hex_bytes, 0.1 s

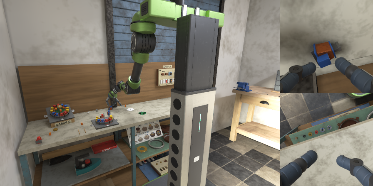R 535 322 1419, -1 100 0, -96 -1 -27, 66, tips 0 -21 146, 12 104 128, -12 21 147. L -296 468 1439, -24 97 11, -94 -20 -29, 66, tips 0 21 146, 12 -104 128, -12 -21 147. Base. Camera 519, 0 23 97, 100 1 0

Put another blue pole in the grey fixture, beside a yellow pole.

8008008008008008007A68008008008008008008008008008047FC80180080080079C800800800800800800800800800800800800
